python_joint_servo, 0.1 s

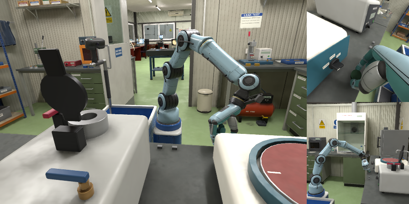R joints 54 15 16 87 135 -69 -38, 523 -624 25, 7 -34 -94, -98 -20 0, 16, tips 18 32 148, 18 78 149, 7 52 82, -12 48 73, -25 47 66. Camera 370 -1249 434, -17 92 -35, 99 17 -4
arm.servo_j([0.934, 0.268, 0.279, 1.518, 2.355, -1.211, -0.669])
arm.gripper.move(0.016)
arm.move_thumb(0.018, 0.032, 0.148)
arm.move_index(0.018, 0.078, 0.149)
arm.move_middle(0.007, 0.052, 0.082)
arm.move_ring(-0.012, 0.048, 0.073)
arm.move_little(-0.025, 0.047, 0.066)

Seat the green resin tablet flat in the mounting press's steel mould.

arm.servo_j([0.940, 0.261, 0.245, 1.488, 2.374, -1.267, -0.718])
arm.gripper.move(0.001)
arm.move_thumb(0.019, 0.044, 0.145)
arm.move_index(0.020, 0.066, 0.146)
arm.move_middle(0.007, 0.052, 0.079)
arm.move_ring(-0.012, 0.048, 0.071)
arm.move_little(-0.024, 0.048, 0.064)
